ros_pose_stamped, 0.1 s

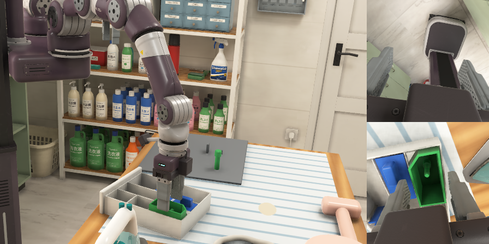R 151 -682 83, 0 -1 -100, -84 -54 0, 56. L 347 223 322, 0 0 -100, 0 -100 0, 94. Base. Camera -325 -1513 601, 49 81 -32, 87 -50 6
right_pose: {position: {x: 0.1511, y: -0.6825, z: 0.0827}, orientation: {x: 0.878, y: -0.478, z: 0.003, w: 0.004}}
right_gripper: {position: 0.0556}
left_pose: {position: {x: 0.3474, y: 0.2226, z: 0.3221}, orientation: {x: -1.000, y: 0.000, z: 0.001, w: 0.001}}
left_gripper: {position: 0.0940}
base: {forward: 0.0000, left: 0.0000, turn_left: 0.000}

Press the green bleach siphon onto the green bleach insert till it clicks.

right_pose: {position: {x: 0.1549, y: -0.6793, z: 0.1195}, orientation: {x: 0.880, y: -0.475, z: 0.001, w: 0.000}}
left_pose: {position: {x: 0.3473, y: 0.2228, z: 0.3221}, orientation: {x: -1.000, y: 0.000, z: 0.001, w: 0.000}}
base: {forward: 0.0001, left: 0.0000, turn_left: 0.000}
